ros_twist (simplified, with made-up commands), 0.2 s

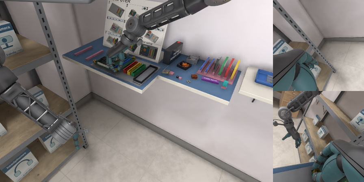R 324 -59 912, -1 0 -100, -36 93 1, 5, tips 15 37 124, 24 56 124, 6 58 124, -10 41 58. L 75 111 632, -1 0 -100, -88 -48 1, 96, tips 15 12 123, 21 -106 124, 4 -106 125, -13 -107 122. Camera -371 -267 1364, 76 11 -64, 15 -99 0

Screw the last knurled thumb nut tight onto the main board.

right_twist: {linear: {x: 0.001, y: 0.002, z: 0.001}, angular: {x: 0.00, y: 0.00, z: 0.07}}
right_gripper: {position: 0.000}
right_thumb: {thumb_x: -0.009, thumb_y: -0.090, thumb_z: 0.045}
right_index: {index_x: 0.009, index_y: 0.046, index_z: 0.019}
right_middle: {middle_x: 0.004, middle_y: 0.041, middle_z: 0.022}
right_ring: {ring_x: 0.000, ring_y: -0.006, ring_z: 0.007}
left_twist: {linear: {x: 0.000, y: 0.000, z: 0.000}, angular: {x: 0.00, y: 0.00, z: 0.00}}
left_gripper: {position: 0.096}
left_thumb: {thumb_x: 0.000, thumb_y: 0.000, thumb_z: 0.000}
left_index: {index_x: 0.000, index_y: 0.000, index_z: 0.000}
left_middle: {middle_x: 0.000, middle_y: 0.000, middle_z: 0.000}
left_ring: {ring_x: 0.000, ring_y: 0.000, ring_z: 0.000}
